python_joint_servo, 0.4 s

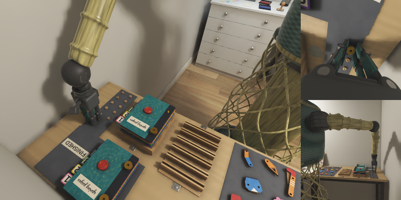R joints 95 21 32 69 -57 -42 -4, 865 -251 827, 0 0 -100, 57 -82 0, 22. Torso joints 845. Base. Camera 834 220 1375, -31 -62 -72, -91 42 3
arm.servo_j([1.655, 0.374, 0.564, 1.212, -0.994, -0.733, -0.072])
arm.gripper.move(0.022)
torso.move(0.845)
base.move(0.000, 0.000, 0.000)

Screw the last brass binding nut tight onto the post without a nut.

arm.servo_j([1.718, 0.394, 0.560, 1.297, -1.024, -0.739, -0.020])
arm.gripper.move(0.012)
torso.move(0.847)
